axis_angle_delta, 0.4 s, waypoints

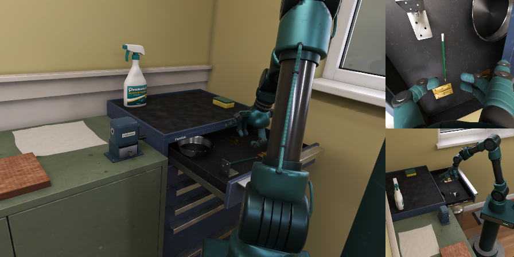R 14 -481 948, 15 -22 -96, 56 -79 27, 40, tips 0 -30 129, 35 96 135, 12 28 131, -12 28 131, -35 101 131. Camera 180 487 1357, 4 -93 -37, -99 -8 9

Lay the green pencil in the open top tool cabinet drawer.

position: -1.0 0.9 8.5; rotation: -0.81 -0.58 0.00 9.3; gripper: 5.5; thumb: 0.0 -0.7 0.4; index: 0.0 0.7 -0.6; middle: 0.0 0.7 0.4; ring: 0.0 0.7 0.4; little: 0.0 0.2 -0.2
